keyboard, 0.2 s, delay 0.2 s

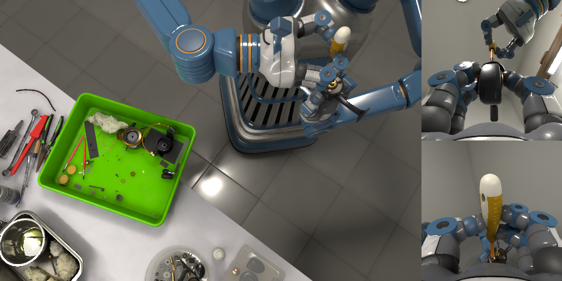R 189 437 286, 100 -10 -2, -1 18 -98, 12, tips 0 -18 107, 15 17 109, -15 16 109. L 227 582 293, -19 -98 -8, -77 20 -61, 22, tips 0 23 115, 15 -22 117, -15 -22 117. Camera 901, 0 95 31, 100 0 0

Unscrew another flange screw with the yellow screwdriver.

R> d1 x12 L> f1 s1 x15
